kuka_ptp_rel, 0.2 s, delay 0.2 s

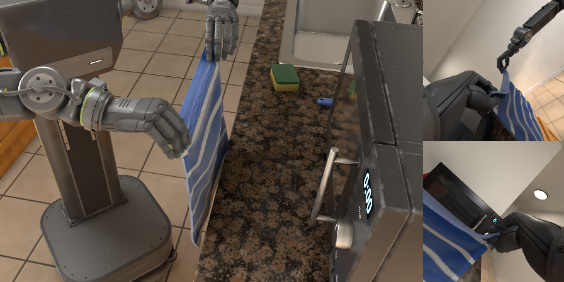R joints 105 36 -95 99 53 -22 51, 614 18 1133, 46 46 -76, 54 54 65, 0, tips 14 40 102, 19 49 106, 2 43 104, -10 40 102, -23 41 92. L joints 17 128 -9 138 54 4 67, 430 203 1139, 45 -34 -82, -66 49 -57, 0, tips 14 -38 103, 20 -48 107, 4 -43 105, -10 -39 101, -23 -40 92. Torso joints 666. Camera 1014 -197 1545, -61 42 -67, 55 83 2

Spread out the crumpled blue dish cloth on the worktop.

R: PTP_REL {A1 2.28, A2 -4.88, A3 -3.89, A4 -6.25, A5 6.83, A6 2.39, A7 -3.86}
L: PTP_REL {A1 -2.05, A2 -5.92, A3 4.98, A4 0.17, A5 -2.57, A6 -13.26, A7 3.08}
L: SET_thumb({thumb_x 0.4, thumb_y -1.8, thumb_z -1.5})
L: SET_index({index_x -0.6, index_y 1.5, index_z -0.6})
